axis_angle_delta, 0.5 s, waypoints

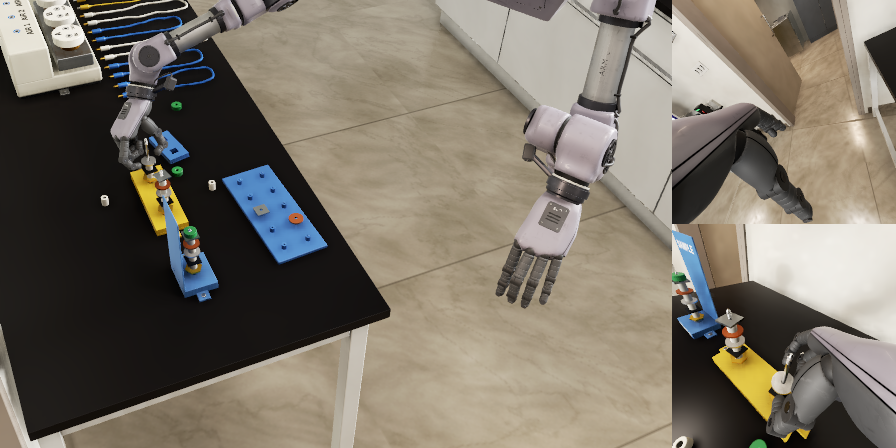R 455 -559 73, 1 43 -90, 98 -17 -6, 28, tips 15 17 108, 23 75 109, 5 44 74, -11 40 65, -27 37 59. L 494 296 315, 0 0 -100, -100 0 0, 96, tips 15 12 123, 26 -105 124, 5 -106 125, -16 -106 122, -40 -102 103. Base. Camera 1436 496 1285, -62 -36 -70, -55 83 5

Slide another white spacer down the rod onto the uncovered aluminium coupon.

right position: -0.2 0.2 6.7; rotation: -0.36 0.13 0.92 0.5; gripper: 2.5; thumb: 0.0 0.3 0.0; index: 0.0 -0.2 0.0; middle: 0.0 0.0 0.0; ring: 0.0 -0.1 0.1; little: 0.0 0.0 0.0
left position: 0.0 0.0 0.0
base: 0.0 0.0 0.0
